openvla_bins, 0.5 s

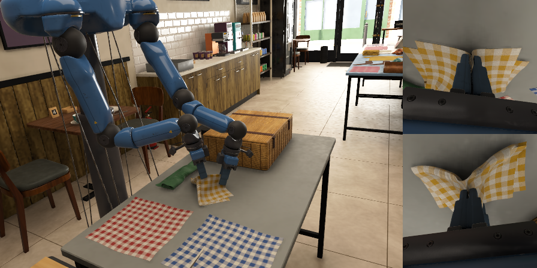R 7 162 1227, 26 89 36, -17 -33 93, 2. L 86 192 1261, -24 93 28, 17 32 -93, 6. Base. Camera 1451, -7 -94 -34

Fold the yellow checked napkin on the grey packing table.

127 116 124 128 128 128 12 129 109 120 130 133 112 14 128 128 128
